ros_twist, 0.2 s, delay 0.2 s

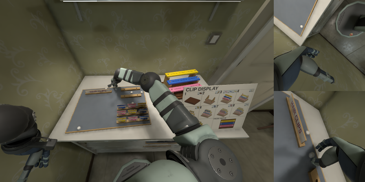R 715 -114 51, 0 -1 -100, 98 17 0, 31, tips 13 17 104, 20 61 105, 6 61 105, -8 33 55. L 265 249 226, -71 44 -55, -62 0 79, 81, tips 13 10 103, 18 -89 104, 3 -90 105, -11 -90 102. Base. Head -26 47. Camera 127 -34 605, 61 -30 -73, -43 -90 0

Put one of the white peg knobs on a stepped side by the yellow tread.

right_twist: {linear: {x: 0.003, y: -0.010, z: 0.000}, angular: {x: 0.00, y: 0.00, z: 0.00}}
right_gripper: {position: 0.032}
right_thumb: {thumb_x: 0.000, thumb_y: 0.000, thumb_z: 0.000}
right_index: {index_x: 0.000, index_y: 0.000, index_z: 0.000}
right_middle: {middle_x: 0.000, middle_y: 0.000, middle_z: 0.000}
right_ring: {ring_x: 0.000, ring_y: 0.000, ring_z: 0.000}
left_twist: {linear: {x: 0.000, y: 0.000, z: 0.000}, angular: {x: 0.00, y: 0.00, z: 0.00}}
left_gripper: {position: 0.081}
left_thumb: {thumb_x: 0.000, thumb_y: 0.000, thumb_z: 0.000}
left_index: {index_x: 0.000, index_y: 0.000, index_z: 0.000}
left_middle: {middle_x: 0.000, middle_y: 0.000, middle_z: 0.000}
left_ring: {ring_x: 0.000, ring_y: 0.000, ring_z: 0.000}
cmd_vel: {linear: {x: 0.000, y: 0.000}, angular: {z: 0.00}}
head: {pan: 0.00, tilt: 0.00}
